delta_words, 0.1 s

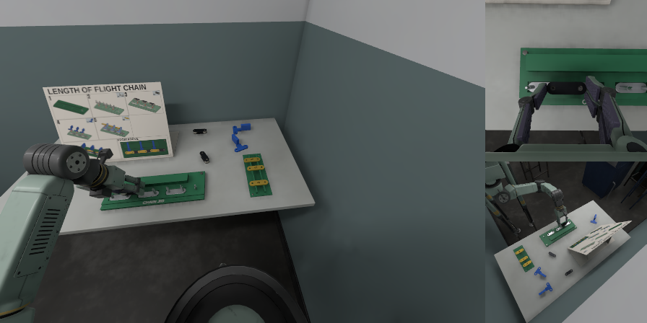R -375 472 342, -5 92 39, 99 0 13, 67. Base. Camera 529, 0 71 71, 100 0 0

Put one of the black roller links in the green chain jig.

R down 7 near 1 close 9 B500500500
